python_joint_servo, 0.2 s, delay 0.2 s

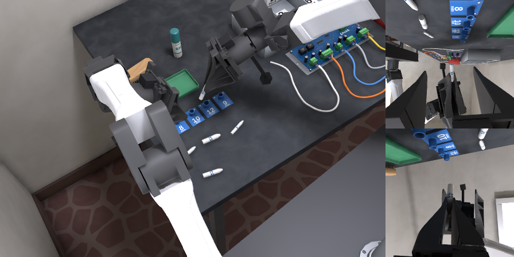R joints 24 28 104 -10 47 -11, 482 13 121, 28 87 -40, -90 38 20, 9. L joints 9 47 63 70 30 -84, 491 107 114, -14 -86 -50, 99 -9 -11, 75. Camera -61 392 963, 47 -28 -84, -61 -79 -8
right.servo_j([0.427, 0.496, 1.822, -0.167, 0.822, -0.200])
right.gripper.move(0.009)
left.servo_j([0.151, 0.822, 1.107, 1.230, 0.521, -1.459])
left.gripper.move(0.075)

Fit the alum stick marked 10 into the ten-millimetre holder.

right.servo_j([0.512, 0.600, 1.529, 0.182, 1.043, -0.317])
right.gripper.move(0.000)
left.servo_j([0.096, 0.872, 1.079, 1.363, 0.524, -1.592])
